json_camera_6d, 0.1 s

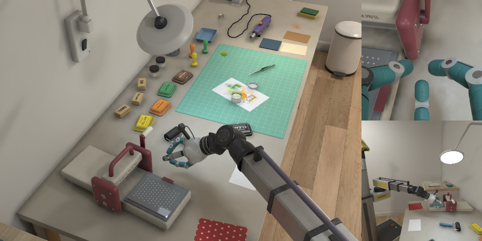R -37 122 1345, -75 28 60, 59 -12 80, 20, tips 0 -20 145, 15 8 145, -15 9 145. Camera 1822, 0 -76 -65
{"arm": {"position": [-0.037, 0.122, 1.345], "rotation": [-0.293, -0.954, 0.070, 0.587, -0.122, 0.800], "gripper": 0.020, "thumb": [0.000, -0.020, 0.145], "index": [0.015, 0.008, 0.145], "middle": [-0.015, 0.009, 0.145]}}

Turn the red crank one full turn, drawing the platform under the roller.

{"arm": {"position": [-0.037, 0.099, 1.350], "rotation": [-0.180, -0.971, 0.157, 0.576, 0.026, 0.817], "gripper": 0.021, "thumb": [0.000, -0.019, 0.145], "index": [0.013, 0.007, 0.145], "middle": [-0.013, 0.008, 0.145]}}
